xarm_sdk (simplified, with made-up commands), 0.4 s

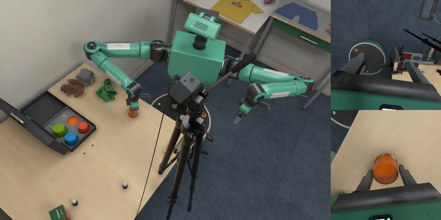R 379 -316 46, 0 -1 -100, 88 47 -1, 65. L 408 318 291, -1 0 -100, 89 -46 0, 110. Base. Camera 1308 -42 1418, -58 -4 -81, -22 97 11
right.set_servo_cartesian([378.8, -315.8, 45.7, -179.6, 0.2, 117.8])
right.set_gripper_position(504)
left.set_servo_cartesian([408.2, 318.3, 290.8, -179.8, 0.4, 62.6])
left.set_gripper_position(850)
base.move(0.0, 0.0, 0.0)

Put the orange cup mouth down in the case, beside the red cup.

right.set_servo_cartesian([378.6, -316.3, 45.6, -179.6, 0.2, 117.8])
right.set_gripper_position(469)
